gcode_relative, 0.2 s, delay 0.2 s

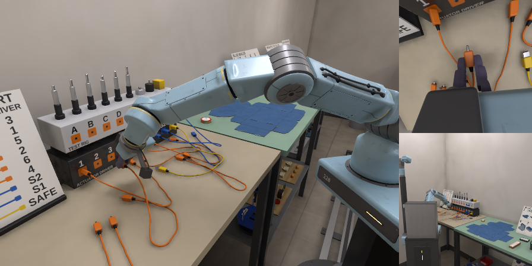R 808 -134 946, 41 -37 -83, -74 -67 -7, 15. Base. Camera 733 525 1325, -20 -89 -41, -98 22 1

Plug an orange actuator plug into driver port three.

G91 G1 X6.6 Y-29.2 Z-11.0 A0.7 B-0.3 C0.6 S0.0
